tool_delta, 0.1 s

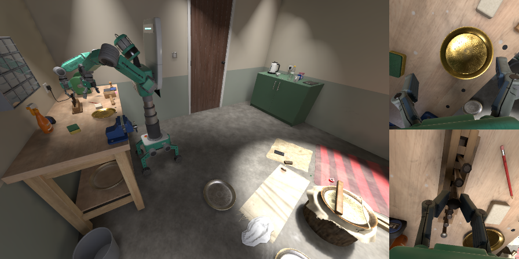R -1149 509 1273, 0 100 0, 83 0 56, 19. L -847 445 1126, -21 98 4, 23 0 97, 116. Base. Camera 1515, 1 57 82, 100 -1 0

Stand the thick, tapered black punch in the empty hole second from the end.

R500500513500500500481 L500500500 B500500500
